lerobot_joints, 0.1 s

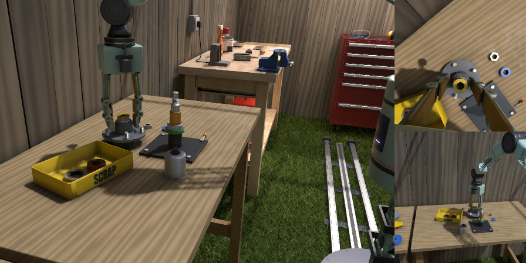R joints -16 59 75 0 46 -118, 942 266 74, 0 0 -100, -72 -69 0, 69. Torso joints 229. Base. Camera 423 1234 460, 25 -90 -36, -96 -28 3
{"j1.pos": -16.3, "j2.pos": 58.6, "j3.pos": 75.2, "j4.pos": 0.0, "j5.pos": 46.0, "j6.pos": -117.8, "grip.pos": 39, "t1.pos": 228.7, "forward.pos": 0.0, "left.pos": 0.0, "turn_left.pos": 0.0}

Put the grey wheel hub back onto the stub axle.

{"j1.pos": -16.3, "j2.pos": 59.0, "j3.pos": 75.3, "j4.pos": 0.0, "j5.pos": 45.4, "j6.pos": -117.8, "grip.pos": 39, "t1.pos": 228.8, "forward.pos": 0.0, "left.pos": -0.2, "turn_left.pos": 0.0}
